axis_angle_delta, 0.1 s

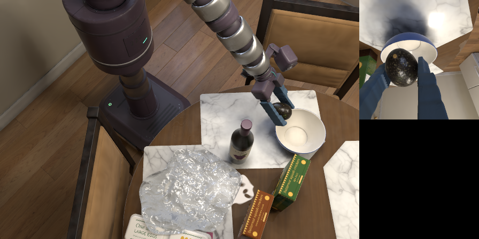R 751 115 146, 60 14 -79, -21 98 1, 59. Camera 847 -491 1229, -31 28 -91, 77 63 -7

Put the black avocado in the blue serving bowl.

position: 4.5 1.6 -0.8; rotation: -0.12 -0.88 -0.47 1.7; gripper: 5.8
